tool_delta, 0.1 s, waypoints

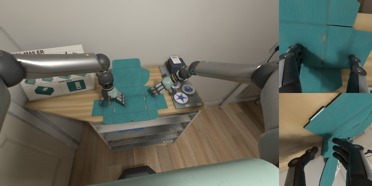R 95 576 510, -77 63 -4, -28 -39 -88, 39, tips 0 -30 145, 23 27 146, 0 27 146, -23 27 146. L -172 590 410, -1 100 0, -99 -1 -13, 126, tips 0 76 145, 23 -74 147, 0 -74 147, -23 -74 147. Base. Head -8 50. Camera 609, 0 77 64, 100 0 0

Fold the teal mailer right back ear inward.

R479534511506496508501t500500500i500501500m500501500r500501500 L500500508496500500500t500500500i500500500m500502501r500500500 B500501500 E500500
